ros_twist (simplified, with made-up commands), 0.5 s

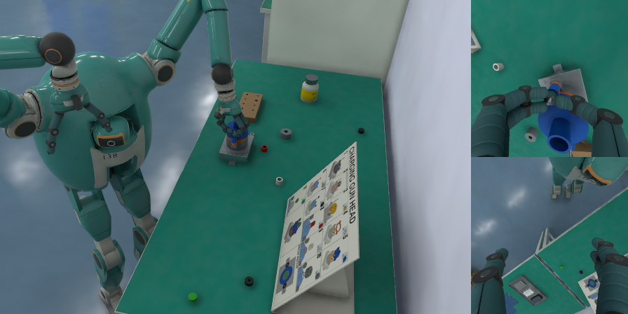R 322 -187 395, 1 0 -100, 0 100 0, 126, tips 0 -75 146, 12 74 147, -12 74 147. L 300 368 118, 24 6 -97, -94 -23 -25, 8, tips 0 15 129, 12 -10 130, -12 -10 130. Base. Camera 1214 -500 1067, -55 53 -64, 67 74 3

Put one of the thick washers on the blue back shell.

right_twist: {linear: {x: 0.000, y: 0.000, z: 0.000}, angular: {x: 0.00, y: 0.00, z: 0.00}}
right_gripper: {position: 0.126}
right_thumb: {thumb_x: 0.000, thumb_y: 0.000, thumb_z: 0.000}
right_index: {index_x: 0.000, index_y: 0.000, index_z: 0.000}
right_middle: {middle_x: 0.000, middle_y: 0.000, middle_z: 0.000}
left_twist: {linear: {x: 0.000, y: 0.000, z: -0.011}, angular: {x: 0.00, y: 0.00, z: 0.00}}
left_gripper: {position: 0.000}
left_thumb: {thumb_x: 0.000, thumb_y: 0.000, thumb_z: 0.000}
left_index: {index_x: 0.000, index_y: -0.002, index_z: 0.001}
left_middle: {middle_x: 0.000, middle_y: 0.000, middle_z: 0.000}
cmd_vel: {linear: {x: 0.000, y: 0.000}, angular: {z: 0.000}}
